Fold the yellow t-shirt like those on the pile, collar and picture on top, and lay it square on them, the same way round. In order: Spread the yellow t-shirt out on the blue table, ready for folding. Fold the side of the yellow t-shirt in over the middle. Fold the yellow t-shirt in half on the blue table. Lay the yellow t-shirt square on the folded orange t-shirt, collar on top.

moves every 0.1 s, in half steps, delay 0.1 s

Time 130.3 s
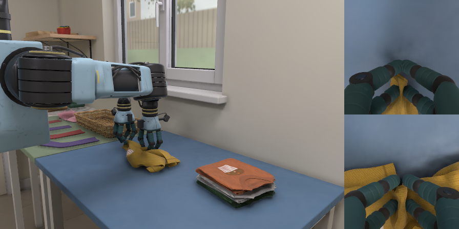C512 R479588507500600500563500422003t518490631i519510631m481511631r481488631e484516432 L450589537500600500572500570000t519505631i519496632m481492630r481509630e377513528

Rm500503500r500498500
Rm500501500
Rt500497500i500503500m500502499r500498500
R500496496
Rm500502500
hold
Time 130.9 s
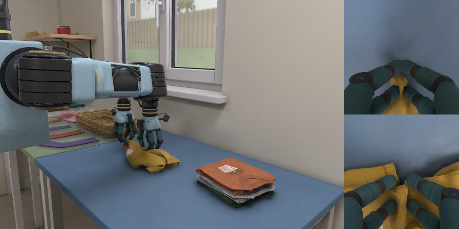C512 R479588507500600500563500422013t518485631i519515631m481514631r481485631e485516432 L450589537500600500572500570000t519505631i519496632m481492630r481509630e376513528

Rt500497500i500503500m500503500r500497500
hold
R499498497t500498500
hold
Rt500498500i500503500m500503500r500497500
Rm500503500
Rt500498500
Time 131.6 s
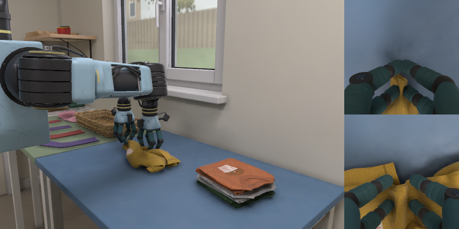C512 R479588507500600500563500422020t518482631i519518631m481517631r481482631e484516432 L450589537500600500572500570000t519505631i519496632m481492630r481509630e376513528

hold
R501496498t500497500i500503500m500504500r500497500
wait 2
R500498496
Rt500497500i500503499m500503500r500497499
R500498496
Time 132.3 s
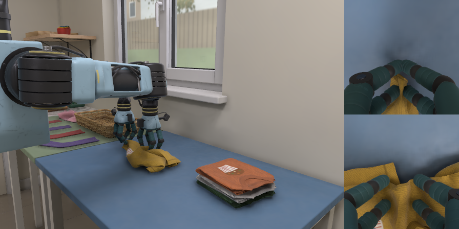C512 R479587507500600500563500422029t518478631i519523631m481522631r481477632e484516432 L450589537500600500572500570000t519505631i519496632m481492630r481509630e376513528

Ri500502500r500498500
Rr500499500
R500494496i500501500r500499500
R500488496500504500500m500501500
R502480495500508500500t500499500i500501500m500502500r500499500
R503474493500512500500
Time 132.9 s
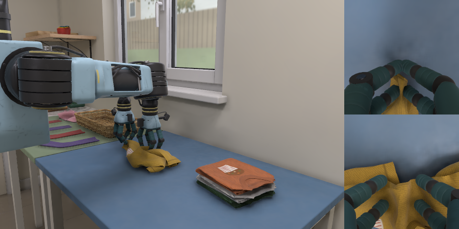C512 R479587507500600500562500422034t518475631i519525631m481525631r481475631e485516432 L450589537500600500572500570000t519505631i519496632m481492630r481509630e376513528

R504470491500514500500t500498500i500502500m500502500r500499500
R506470492500516500500
R507468490500518500500m500502500r500498500
R507468490500522500500t500499500
R508470488500524500500t500499500i500501500r500498500
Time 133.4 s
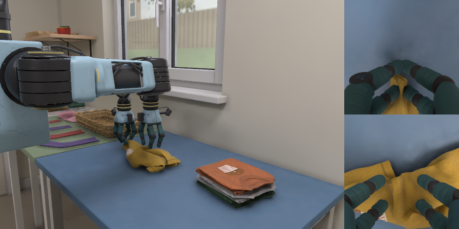C512 R481580506500600500552500415038t518473631i519527631m481527631r481473631e487512430 L450589537500600500572500570000t519505631i519496632m481492630r481509630e376513528

R510476487500526500500
R510480487500526500500t500499500i500501500m500501500
R511484485499528502500
R512488483499530502500t500499500i500501500r500499500
R513490482500534500500
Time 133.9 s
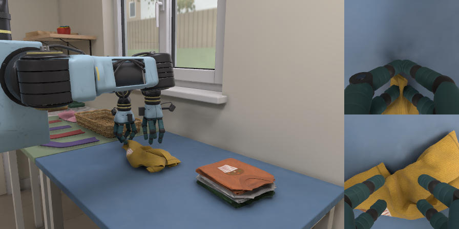C512 R483576504500600500535500406040t518472631i519528631m481528631r481472631e490509428 L450589537500600500572500570000t519505631i519496632m481492630r481509630e376513528

R515490481500534500500t500499500i500501500m500501500r500499500
R516490479500536500500
R517490477500536500500i500501500r500499500
R518490475500538500500
R519490473500540500500
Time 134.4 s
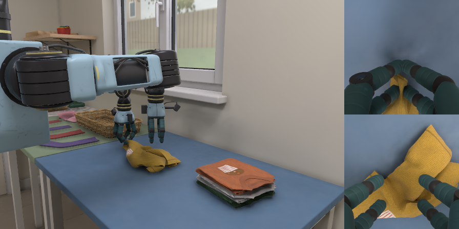C512 R486574500500600500509500400042t518471631i519529631m481529631r481471631e494508423 L450589537500600500572500570000t519505631i519496632m481492630r481509630e376513528

R520492474500540500500
R521492472500540500500t500499500i500501500m500501500r500499500
R519494471500540500500e514488482
R521494472500542500500
R521494472499542502500
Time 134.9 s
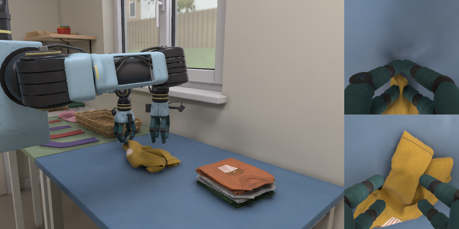C512 R491572495500600501479501402043t518470631i519530631m481530631r481470631e498505418 L450589537500600500572500570000t519505631i519496632m481492630r481509630e376514528

R521494472499542502500
R522496470498540499500
R519498471498538499500
R519498471500538500500
R519498473500536500500
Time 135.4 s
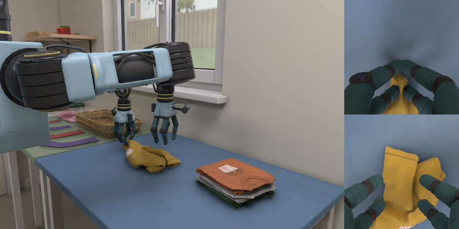C512 R495572490500600500453500412044t518470631i519530631m481530631r481470631e501504414 L450589537500600500572500570000t519505631i519496632m481492630r481509630e376514528

R519496473500534500500
R517496477500532500500
R516498479500530500500
R513498482500524500500
hold
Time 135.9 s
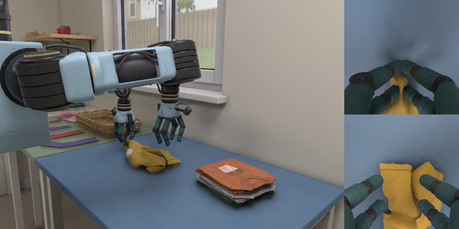C512 R499571484500600500431500428044t518470631i519530631m481530631r481470631e504503408 L450589537500600500572500570000t519505631i519496632m481492630r481509630e376514528

hold
hold
R499500497
hold
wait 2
R503506508503500497500t500502500i500497500m500497500r500503500
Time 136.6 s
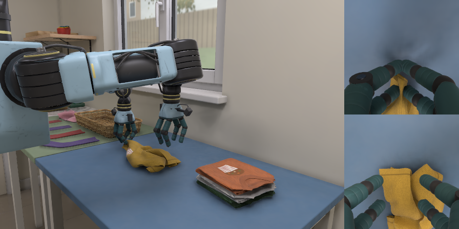C512 R500571483500600500428500430044t518470631i519530631m481530631r481470631e504503408 L450589537500600500572500570000t519505631i519496632m481492630r481509630e376514528

R506514516505500494500t500506499i500491499m500491499r500509499
R510522526509500491500t500503499i500495499m500495499r500505499
R510524531511500490500t500510498i500486497m500486497r500514497
R511528534512500488500t500502500i500497500m500497500r500503500
R511530534513500486500t500507499i500490498m500490498r500510498
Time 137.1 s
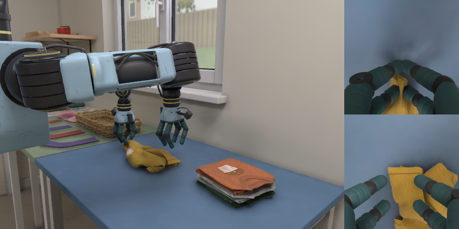C512 R502575488505600505428507431027t518477630i519521630m481520629r481479629e503504410 L450589537500600500572500570000t519505631i519496632m481492630r481509630e376514528

R511532534513500486500t500500501i500500501m500500501r500500501
R511532529512500488500t500498501i500503501m500503501r500497501
R511534525510500491500t500498501i500505502m500505502r500495502
R508534521508500492500
R506530516m500502501
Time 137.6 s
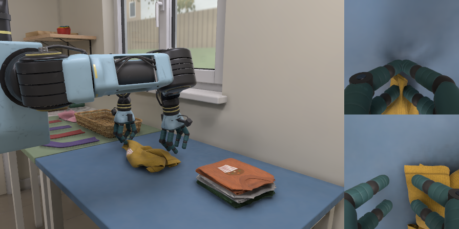C512 R505583496514598513429519432027t518477631i519521631m481521631r481479631e501509414 L450589537500600500572500570000t519505631i519496632m481492630r481509630e376514528

R502530510503500497500
R502528505
R503526503
R503522503
R501520503
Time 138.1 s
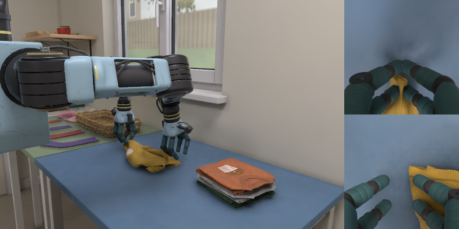C512 R506589498515598514430521432028t518478631i519522631m481522631r481478631e500512416 L450589537500600500572500570000t519505631i519496632m481492630r481509630e376514528

R500516500
R501514498
R501510498
R504504500
R508500501
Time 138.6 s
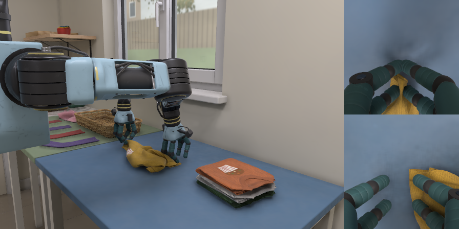C512 R506592498515598514430521432028t518478631i519522631m481522631r481478631e499514417 L450589537500600500572500570000t519505631i519496632m481492630r481509630e376514528

R514498502
R518498504
R522498505
R525498507
R525500507
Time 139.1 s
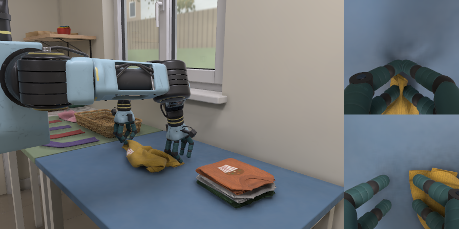C512 R510592500515598514430521432028t518478631i519522631m481522631r481478631e498515418 L450589537500600500572500570000t519505631i519496632m481492630r481509630e376514528

R525500507
R524500506
R522498505
R520498504
R514498502i500501500
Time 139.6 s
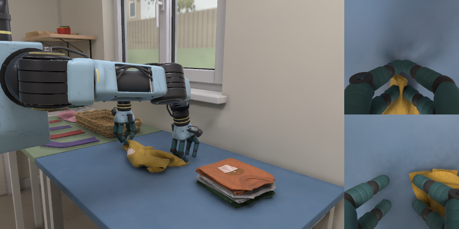C512 R515592502515598514430520432028t518478631i519522631m481522631r481478631e496517421 L450589537500600500572500570000t519505631i519496632m481492630r481509630e376514528

R511498500
R505492498500500500500
R501486498
R499482497499500502500
R498478495497500503500
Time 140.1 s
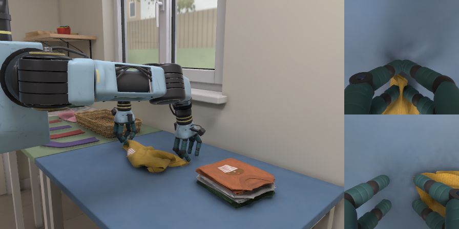C512 R517591502514598514430520432029t518478631i519523631m481522631r481478631e496516421 L450589537500600500572500570000t519505631i519496632m481492630r481509630e376514528

R498478495496500505500
R496480494496500505500
R492484492495500506500
R491486490492500508500
R488488484491500509500
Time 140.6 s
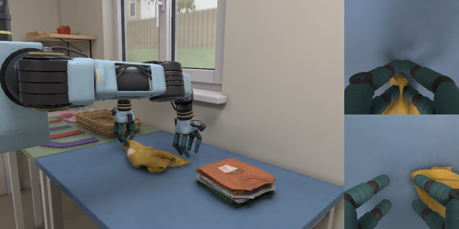C512 R516587501510599510429515431029t518478631i519523631m481522631r481478631e495515422 L450589537500600500572500570000t519505631i519496632m481492630r481509630e376514528

R483490479489500510500
R480492476489500510500
R477494477489500510500
R479496478491500511500
R480498480491500509500
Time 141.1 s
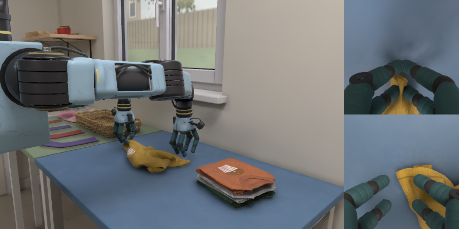C512 R513586497504600503428505431029t518478631i519523631m481522631r481478631e495515422 L450589537500600500572500570000t519505631i519496632m481492630r481509630e376514528

R487498485
R493498490497500503500
hold
hold
hold
hold
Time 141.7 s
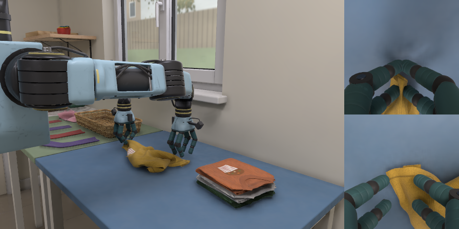C512 R511586495500600500428500431029t518478631i519523631m481522631r481478631e496515421 L450589537500600500572500570000t519505631i519496632m481492630r481509630e376514528

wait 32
R497500497500498500500
R497504497500496500500
R497506497500492500500
R497510497500490500500
R495512496500486500500
R494516495500484500500
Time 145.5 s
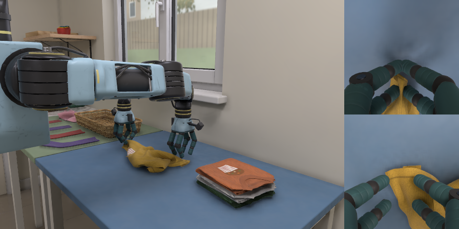C512 R510587495500600500431500428029t518478631i519523631m481522631r481478631e496515421 L450589537500600500572500570000t519505631i519496632m481492630r481509630e376514528

R494516495500482500500
R494516495502480501500
R494516495502480501500
R494518495500482500500
R495516496500484500500
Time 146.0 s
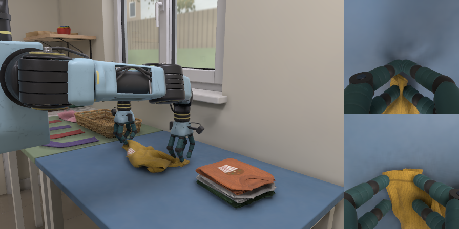C512 R509591495500600500442500418029t518478631i519523631m481522631r481478631e496517421 L450589537500600500572500570000t519505631i519496632m481492630r481509630e376514528

R495514496500486500500
R495508496500488500500
R497506497
hold
Rm500501500
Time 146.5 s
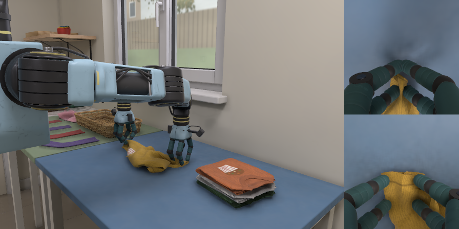C512 R509593494500600499449499414028t518478631i519522631m481521631r481478631e495518421 L450589537500600500572500570000t519505631i519496632m481492630r481509630e376514528

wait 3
Rt500502500i500496499m500497500r500504499
Rt500510497i500484495m500485495r500516495
Rt500517494i500473489m500474489r500527489
Rt500518493i500473487m500473487r500527487
Rt500514494i500479489m500479489r500521489
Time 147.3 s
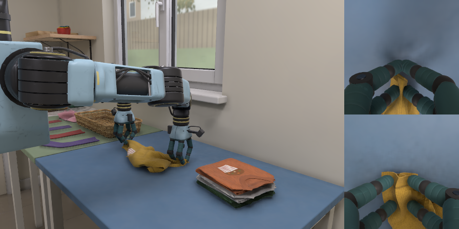C512 R509594494500600499450499414008t518486628i519510627m481510627r481490628e495519421 L450589537500600500572500570000t519505631i519496632m481492630r481509630e376514528

Rt500509497i500488495m500484493r500516493
Rt500512495i500482491m500479489r500521489
Rt500514495i500481490m500477488r500523488
Rt500514494i500480489m500476487r500524487
Rt500515493i500480488r500524486
Rt500516492i500478487m500475485r500525485
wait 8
R499490493503502499500 L498490499501500498500
R500480489503504499500 L500482500
R503472488503506497500 L501476503503500497500
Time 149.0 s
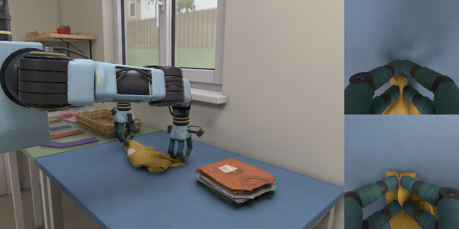C512 R509593494500600500449500414000t518490628i519506627m481508628r481492628e496518421 L450588538500600500572500570000t519505631i519496632m481492630r481509630e376513528

R504468486503508497500 L501472503
R504464486503508497500 L501470503503500497500
R506460487503508497500 L500466504503500497500
R507458485503510497500 L502464505503500497500
R507454485503510497500 L502462505503500497500
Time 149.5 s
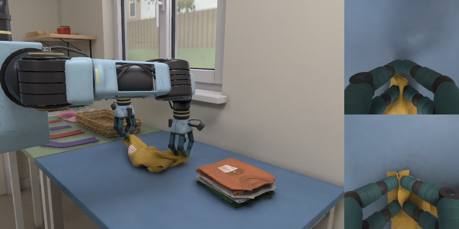C512 R510586492502600503444503417000t518490628i519506627m481508628r481492628e500514416 L451582539502600502572497570000t519505631i519496632m481492630r481509630e375511529

R507454485503510497500e510468483 L504460506504500495500
R507450485503510497500 L504458506504500495500
R508450486504510495500 L503456508504500495500
R508448488504510495500 L503454508504500495500
R507446490504508495500 L505452509504502495500
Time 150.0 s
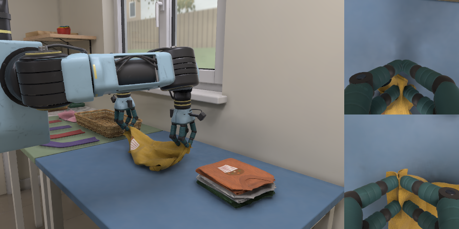C512 R512576490505600506439508421000t518490628i519506627m481508628r481492629e502507411 L451574541505600505571493570000t519505631i519496632m481492630r481509630e373508529

R504446491504506495500 L507450510504502495500
R504444491506506496500 L507450510507500494500
R503444493506506496500 L507448510507500494500
R505442494507506494500 L507446510507500494500
R507442494505504494500 L509446510505500494500
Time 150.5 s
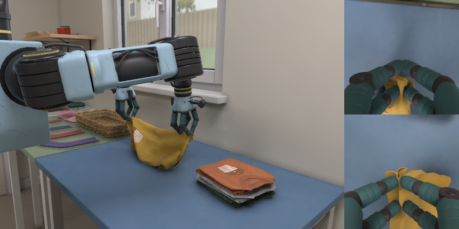C512 R513563488510599510435514425000t518490628i519506627m481508628r481492629e504500406 L453562543510599510571486569000t519505631i519496632m481492630r481509630e372503529

R508442497505504494500 L509446510505500494500
R510440498507504494500 L509446510505500494500e504476495
R510442498507504494500 L508444512507500494500
R509440500507504494500 L510444513508500492500
R509442500507504494500 L510444511508500492500
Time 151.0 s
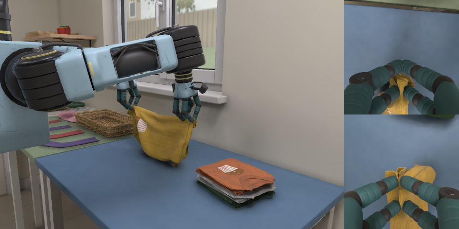C512 R515550488514598514433520428000t518490628i519505627m481508628r481492629e504495403 L456551546514598514571480568000t519505631i519496632m481492630r481509630e371498528

R510442502507504494500 L510444511508500492500
R510444502507504494500 L510444511507500494500
R512444503508504492500 L511444514507500494500
R512446503508504492500 L511446514508500492500
R514446504508504492500 L512446512508500492500
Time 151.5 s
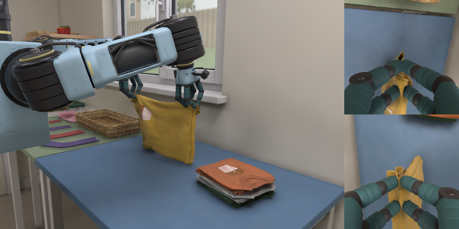C512 R518540489519597518433526431000t518490628i519505627m481508628r481492629e504492402 L458540549518597518570474567000t519505631i519496632m481492630r481509630e372495527

R513446506507502494500 L511446514508500492500
R513448506507502494500 L510450513506500492500
R512450508507502494500 L510450513506500492500
R512452508508502492500 L510452511507500494500
R510454507508502492500 L513452510507500494500
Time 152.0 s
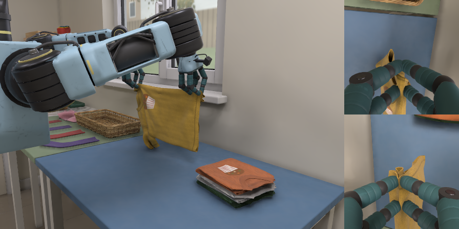C512 R521529491523595523433532434000t518490628i519505627m481508628r481492629e502488402 L461529553524595522568467566000t519505631i519496632m481492630r481509630e373492526

R512456508 L511454509507500494500
R512458508505500494500r500526484 L511456509505500494500
R510460507505500494500 L509460509505500494500
R508464506505500494500 L509462510505500494500
R508466506507502494500 L509464510507500494500
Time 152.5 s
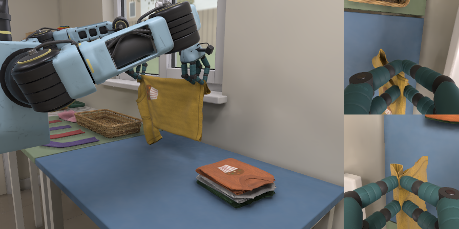C512 R524519493528592527434539435000t518490628i519505627m481508628r481492629e500484404 L464519556528592527566462564000t519505631i519496632m481492630r481509630e376488524

R508470506 L508466508
R508472506504500495500 L506472505504500495500
R505482502503500497500 L505480504
L502490501
hold
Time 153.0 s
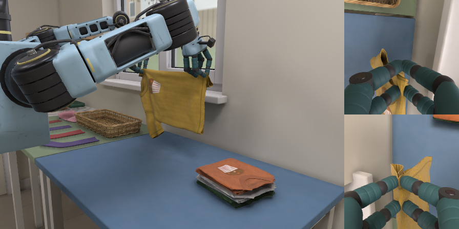C512 R525514495530591529435542437000t518490628i519505627m481508628r481492629e499483405 L465514557530591529565458563000t519505631i519496632m481492630r481509630e377487523

R499498497
hold
hold
hold
hold
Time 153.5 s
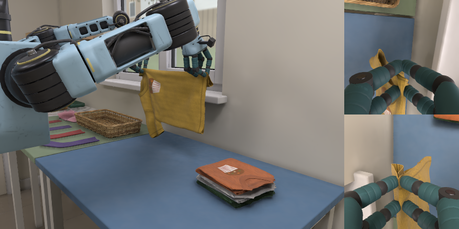C512 R526514495530591529435542437000t518490628i519505627m481508628r481492629e499483404 L466514557530591529565458563000t519505631i519496632m481492630r481509630e377487523

hold
hold
hold
hold
hold
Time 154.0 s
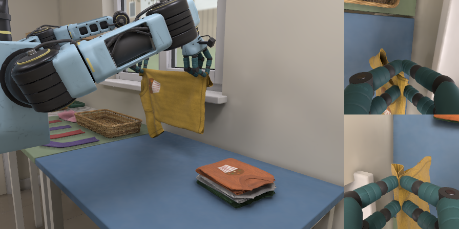C512 R525514495530591529435542437000t518490628i519505627m481508628r481492629e499483405 L465514557530591529565458563000t519505631i519496632m481492630r481509630e377487523

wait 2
R496500494 L495500496
R491502491 L491502491
R486504487e502494490 L486506487
R483508484 L483508484
R481514478 L480512480
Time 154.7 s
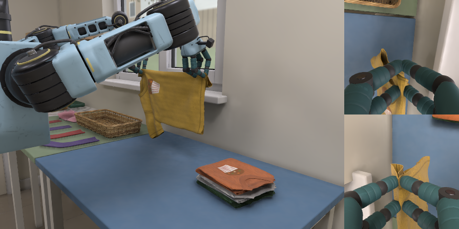C512 R524515494530591529435542437000t518490628i519505627m481508628r481492629e500483403 L464515556530591529565458563000t519505631i519496632m481492630r481509630e376487524

R479518478 L479516479
R478520475 L476520476
R475524473 L475524473
R471528472 L471528472
R469530471 L470532469e464506506
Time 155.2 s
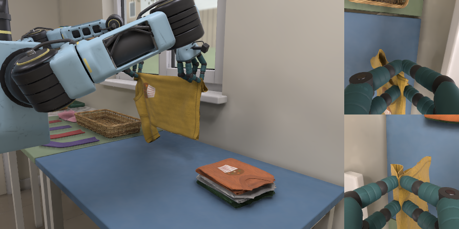C512 R519520489531590530435543437000t518490628i519505627m481508628r481492629e503483396 L459520551531591529565458563000t519505631i519496632m481492630r481509630e368489526

R468534468499500502500 L468534468e464508506
R469536466 L466536467
R467538466 L465538467499500502500
R465540465 L465540465
R464544464497500501500 L465542465
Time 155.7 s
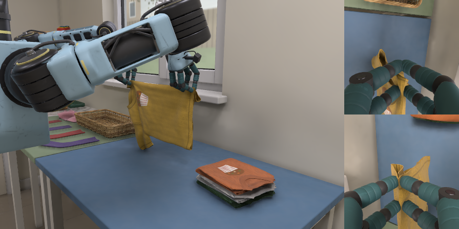C512 R513527483530591530435542437000t518490628i519505627m481508628r481492629e505485391 L453527545530591530565458563000t519505631i519496632m481492630r481509630e361491527

R464546464497500503500 L464546464497500503500
R464548464 L464548464
R464548464 L464548464497500503500
R464550464498500504500 L464548464
R464550464497500503500 L462550463497500503500
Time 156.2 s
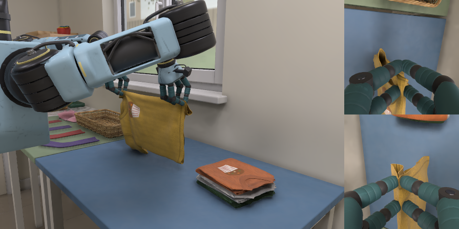C512 R505538475529591528434541437000t518490628i519505627m481508628r481492629e507488385 L445538537529591528566459564000t519505631i519496632m481492630r481509630e353495528

R464552464497500503500 L462552463
R464554464497500503500e504510486 L464552464497500503500
R464554464497500503500 L464554464497500503500
R464552464497500503500 L464554464496500505500
R464554464496500505500 L464554464e479512497
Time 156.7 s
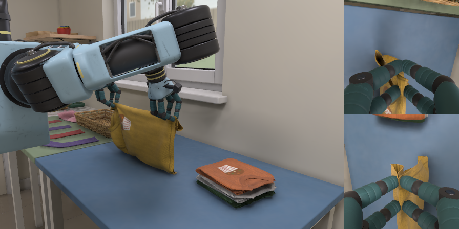C512 R498549468528592527434538436000t518490628i519505627m481508628r481492629e508490382 L438549530528592527566462564000t519505631i519496632m481492630r481509630e347499528

R464554464496500505500 L464554464496500505500
R464554464496500505500 L465552465496500505500
R465554465496500505500 L465552465496502505500
R467552466496500505500 L466552467496500505500
R466552467496500505500 L466552467496500505500
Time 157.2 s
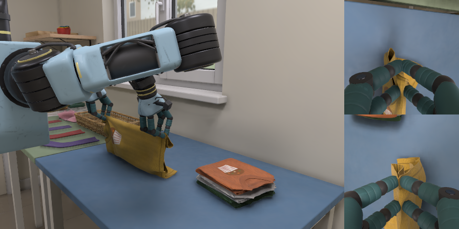C512 R490562460525594524432534435000t518490628i519505627m481508628r481492629e509495380 L430561523525594524568466565000t519505631i519496632m481492630r481509630e342503527

R466550467496500505500 L466552467496500505500
R468550468496500505500 L468550468496500505500
R470548469496500505500 L470548469496500505500
R470548469496500505500 L469546471496500505500
R471546472496500505500e501512507 L471546472496500505500
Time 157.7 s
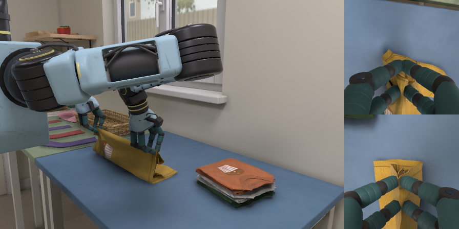C512 R483573454522595521431530434000t518490628i519505627m481508628r481492629e510499380 L423572516521595521568470566000t519505631i519496632m481492630r481509630e339507527

R473544473496500505500e500514509 L473544473496500505500
R474540475496500505500 L475542473494500504500
R476538476496500505500 L476538476496500505500
R477536477496500505500 L475536478496500505500
R479536478496500505500 L477534479496500505500
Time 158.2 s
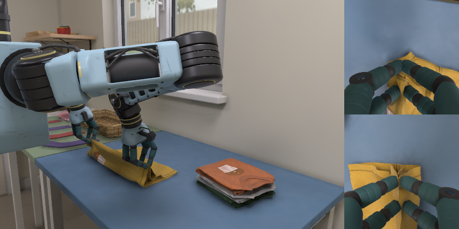C512 R477582449519597518430526433000t518490628i519505627m481508628r481492629e511503381 L417582511518597518569474567000t519505631i519496632m481492630r481509630e337511527

R481532478496500505500 L480530480
R480528480 L482528481497500503500e502502501
R483524484498500504500 L483524484497500503500
R485522485498500504500 L487520485497500503500
R488518488 L488518488
